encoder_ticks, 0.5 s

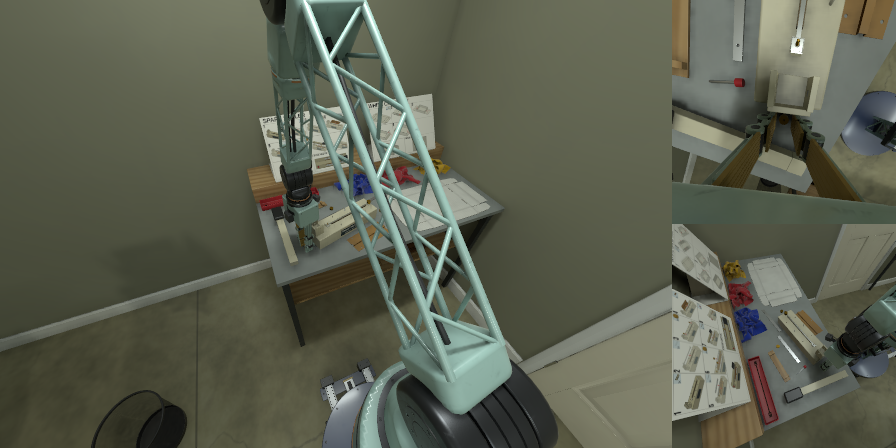R joints -5 46 119 0 16 80, 694 59 30, 0 0 -100, -96 -27 0, 30. Torso joints 161. Camera 56 180 792, 65 -26 -71, -37 -93 0
1991,2569,3398,2049,2225,2953,30,161

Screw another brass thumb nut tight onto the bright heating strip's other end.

1991,2572,3398,2049,2222,2953,10,161
